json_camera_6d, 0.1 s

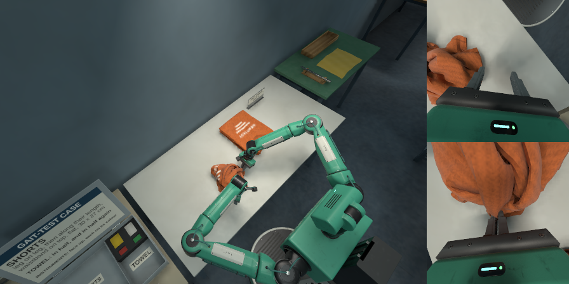R 199 187 1558, -20 73 65, -67 -59 45, 4. L 141 334 1372, 4 56 83, -25 81 -54, 60. Base. Camera 2240, -4 -56 -82
{"right": {"position": [0.199, 0.187, 1.558], "rotation": [-0.711, 0.351, -0.609, -0.674, -0.587, 0.449], "gripper": 0.004}, "left": {"position": [0.141, 0.334, 1.372], "rotation": [0.966, 0.191, -0.172, -0.255, 0.805, -0.535], "gripper": 0.060}, "base": [0.000, 0.000, 0.000]}

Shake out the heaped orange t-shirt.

{"right": {"position": [0.200, 0.176, 1.548], "rotation": [-0.711, 0.351, -0.609, -0.674, -0.588, 0.448], "gripper": 0.000}, "left": {"position": [0.141, 0.334, 1.372], "rotation": [0.966, 0.191, -0.172, -0.255, 0.805, -0.535], "gripper": 0.060}, "base": [0.000, 0.000, -0.001]}
